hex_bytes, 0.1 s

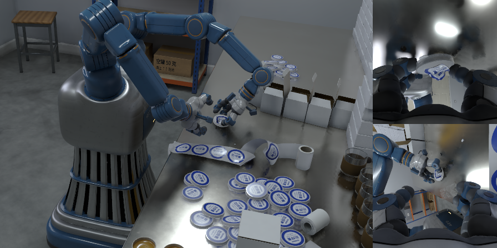R 102 686 1286, 56 44 71, -27 90 -34, 70, tips 0 -47 115, 15 45 117, -15 45 117. L 189 780 1448, -60 80 -5, 14 4 -99, 53, tips 0 34 108, 16 -35 110, -15 -48 114. Camera 803, 3 49 87, 100 -6 0

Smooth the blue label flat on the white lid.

80080080080080080063A8008008008008008008008008007FE7F97FA8008008008638008818397FF78883780181F806
